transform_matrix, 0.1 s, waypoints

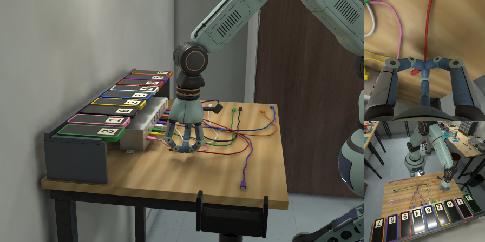R 487 198 27, 5 0 -100, 0 100 0, 0, tips 0 -8 133, 8 5 133, -5 5 133. Base. Camera 321 1302 474, 15 -94 -31, -99 -16 1
matrix: -0.999 -0.003 0.050 0.487 -0.004 1.000 -0.005 0.198 -0.050 -0.005 -0.999 0.027; gripper: 0.000; thumb: 0.000 -0.008 0.133; index: 0.008 0.005 0.133; middle: -0.005 0.005 0.133
base: 0.000 0.000 0.000

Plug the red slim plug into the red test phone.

matrix: -0.999 -0.003 0.050 0.481 -0.003 1.000 -0.005 0.198 -0.050 -0.005 -0.999 0.031; thumb: 0.000 0.000 0.127; index: -0.003 -0.001 0.124; middle: 0.005 -0.003 0.124
base: 0.001 0.000 0.001
